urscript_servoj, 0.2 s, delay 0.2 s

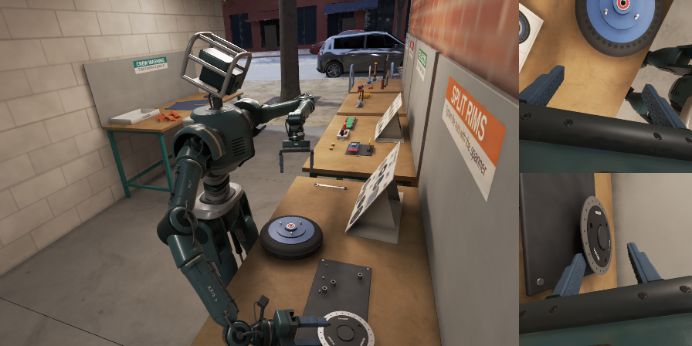R joints 49 67 -94 49 30 54 -41, 527 -509 60, 82 51 -26, 22 14 97, 60. L joints 94 50 -90 137 -90 68 -169, 315 77 229, 9 -37 -92, -97 -22 0, 110. Torso joints 488. Base. Camera 630 -1032 749, -36 83 -41, 93 37 -8
servoj([0.8528, 1.1656, -1.6406, 0.8630, 0.5282, 0.9501, -0.7178]) # right
rq_move(116) # right
servoj([1.6460, 0.8688, -1.5730, 2.3975, -1.5724, 1.1880, -2.9435]) # left
rq_move(0) # left
set_torso([0.488])
set_base([0.000, 0.000, 0.0000])

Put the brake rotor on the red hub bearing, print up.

servoj([0.8609, 1.1295, -1.6361, 0.8364, 0.5204, 0.9331, -0.7105]) # right
set_base([0.000, 0.000, -0.0003])
